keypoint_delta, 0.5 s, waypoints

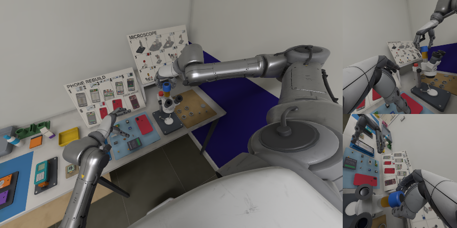R -27 425 547, 1 94 35, -98 -6 19, 45, tips 13 17 134, 26 77 136, 7 79 136, -11 47 60. L -216 518 372, 48 73 48, 9 50 -86, 104, tips 9 10 133, 25 -112 135, 7 -113 135, -11 -113 131. Base. Head -29 50. Camera 741, 0 77 64, 100 0 0

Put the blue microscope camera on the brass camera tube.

R500496500507500499493500501t500500500i499507499m500507500r500497510 L500500500499499499500500499 B500500500 E501500
